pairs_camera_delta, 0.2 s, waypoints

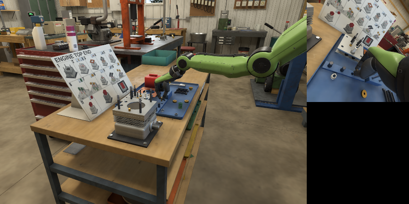R 41 -24 945, -2 88 48, -83 -28 48, 0, tips 15 37 125, 16 56 126, 7 45 65, -10 42 58. Base. Camera 1240, -1 -91 -42

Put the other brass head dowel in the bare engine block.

position x=+0 y=-5 z=-2 rotation rx=-0.1 ry=+0.0 rz=+0.0 thumb thumb_x=+1 thumb_y=+9 thumb_z=-2 index index_x=+1 index_y=-8 index_z=-2 middle middle_x=+0 middle_y=+0 middle_z=+0 ring ring_x=+0 ring_y=-1 ring_z=+1 | base forward=+0 left=+0 turn_left=+0.0
